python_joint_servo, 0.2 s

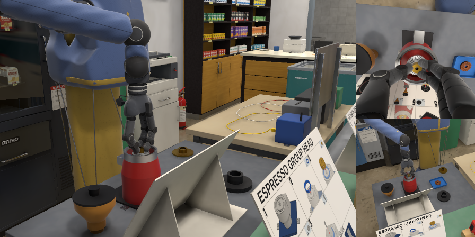R joints 102 53 -114 106 -74 3 41, 728 -371 188, 0 0 -100, -20 98 0, 10, tips 0 -17 176, 15 15 177, -15 15 178. Torso joints 734. Base. Camera 1568 -1037 588, -68 68 -28, 71 71 0
arm.servo_j([1.784, 0.919, -1.987, 1.851, -1.298, 0.052, 0.709])
arm.gripper.move(0.010)
arm.move_thumb(0.000, -0.017, 0.176)
arm.move_index(0.015, 0.015, 0.177)
arm.move_middle(-0.015, 0.015, 0.178)
torso.move(0.734)
base.move(0.000, 0.000, 0.000)

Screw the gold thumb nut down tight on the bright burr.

arm.servo_j([1.761, 0.919, -1.958, 1.849, -1.316, 0.041, 1.129])
arm.gripper.move(0.000)
arm.move_thumb(0.000, 0.023, 0.151)
arm.move_index(0.015, -0.015, 0.161)
arm.move_middle(-0.015, -0.018, 0.161)
torso.move(0.737)
